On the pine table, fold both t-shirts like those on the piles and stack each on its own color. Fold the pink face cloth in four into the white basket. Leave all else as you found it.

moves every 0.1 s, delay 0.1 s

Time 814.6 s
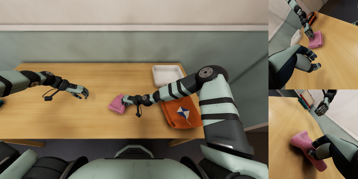C553 R487648329468594514414466538006t512533603i518551606m504551605r489545603e573561306 L421626328500600500402500482020t512477604i518444605m504445605r489444602e395540266 E500552

R499491499501500504500i499485494
R499493499501500503500
R499495499501500502500
hold
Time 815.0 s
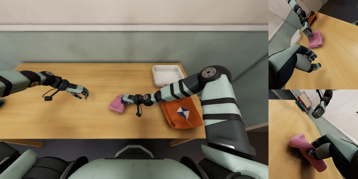C553 R486645329464592516416461538006t512533603i518551606m503551606r489545603e574561305 L421626328500600500402500482020t512477604i518444605m504445605r489444602e395540266 E500552

R501499499
hold
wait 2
R500495501501500502500
R499490502501501503500
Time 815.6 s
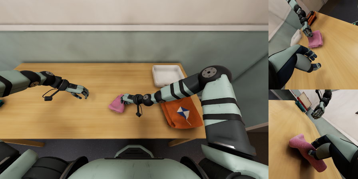C553 R486644329463592516416460537006t512533603i518551606m503551606r489545603e574561305 L421626328500600500402500482020t512477604i518444605m504445605r489444602e395540266 E500552

R498484504502501504500
R498479505503502505500
R499475507503502506500
R500475508503502506500
